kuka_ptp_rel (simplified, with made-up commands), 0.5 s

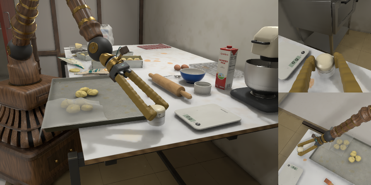R joints 18 40 100 -25 -17 -161, 1112 -316 86, 81 -13 -57, -16 -99 0, 60. Camera 1364 -984 418, -41 84 -35, 90 44 1

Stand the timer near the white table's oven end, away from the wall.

PTP_REL {A1 4.91, A2 -3.14, A3 5.99, A4 0.30, A5 -2.74, A6 -1.32}
GRIP(50.5)
